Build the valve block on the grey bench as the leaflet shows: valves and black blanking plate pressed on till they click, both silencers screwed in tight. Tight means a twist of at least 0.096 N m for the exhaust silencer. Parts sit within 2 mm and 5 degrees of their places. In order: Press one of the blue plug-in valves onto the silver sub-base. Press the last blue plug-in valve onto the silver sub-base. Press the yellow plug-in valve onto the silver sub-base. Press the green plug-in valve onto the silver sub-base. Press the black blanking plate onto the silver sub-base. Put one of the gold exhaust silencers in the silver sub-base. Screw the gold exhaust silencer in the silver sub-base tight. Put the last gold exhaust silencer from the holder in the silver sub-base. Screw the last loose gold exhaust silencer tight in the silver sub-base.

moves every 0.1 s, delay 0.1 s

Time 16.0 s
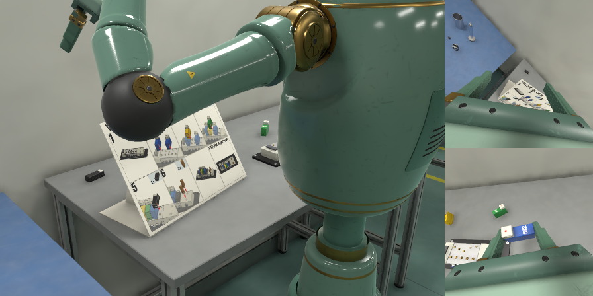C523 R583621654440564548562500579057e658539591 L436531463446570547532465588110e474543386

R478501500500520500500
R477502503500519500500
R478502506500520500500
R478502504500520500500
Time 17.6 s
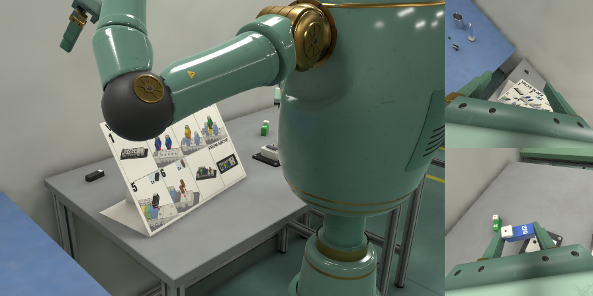C523 R562623632518564574597500476057e622595571 L436531463446570547532465588110e474543386

R502506473500520500500
R502509473500520499500
R502512474501521499500
R502515477501521499500
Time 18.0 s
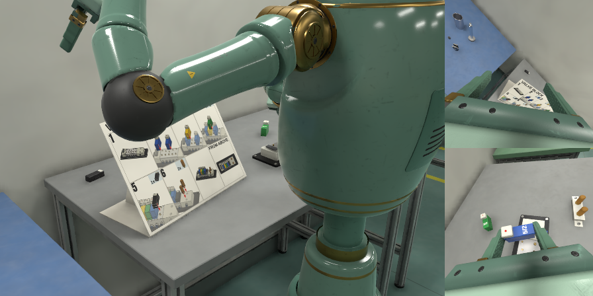C523 R562626621538565566586500449057e608603558 L436531463446570547532465588110e474543386

R502518480500519499500
R502522484500517500500
R502524489500514500500
R502516495500508500500
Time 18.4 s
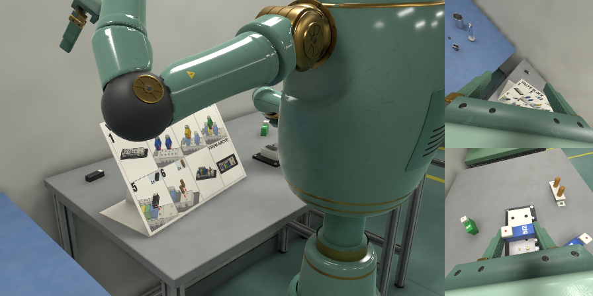C523 R563636614555564553570500428057e597605550 L436531463446570547532465588110e474543386

hold
hold
hold
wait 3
R501500499
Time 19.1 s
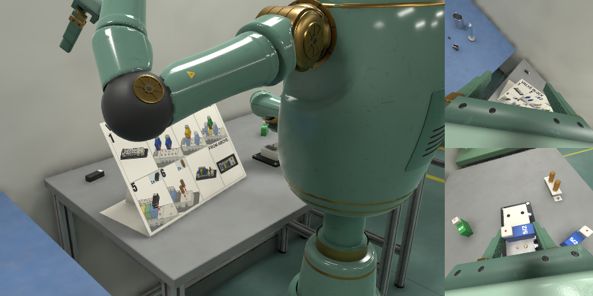C523 R563637614555564553569500428057e596605549 L436531463446570547532465588110e474543386

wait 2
R500499500
R500500501
R497502503501501500500
R495505506
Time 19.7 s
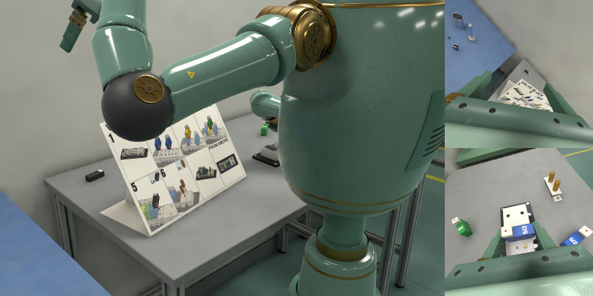C523 R563637614555564553569500428057e596604550 L436531463446570547532465588110e474543386

R496505504500500501500
R499505502
R500504500
R500504500
